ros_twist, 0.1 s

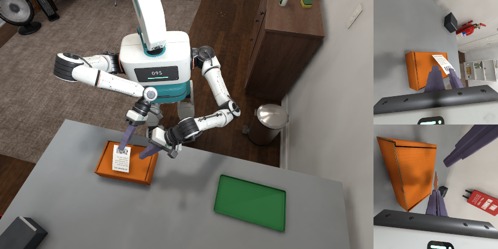R 479 -158 163, 70 -52 -48, 50 -12 86, 0. L 528 -66 172, 10 -76 -64, -16 -65 74, 0. Base. Camera 824 123 934, -49 0 -87, 6 100 -3

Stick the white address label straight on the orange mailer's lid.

right_twist: {linear: {x: -0.024, y: 0.006, z: -0.078}, angular: {x: 0.00, y: 0.00, z: 0.00}}
right_gripper: {position: 0.001}
left_twist: {linear: {x: 0.001, y: -0.016, z: -0.005}, angular: {x: 0.00, y: 0.00, z: 0.00}}
left_gripper: {position: 0.000}
cmd_vel: {linear: {x: 0.000, y: 0.000}, angular: {z: 0.00}}
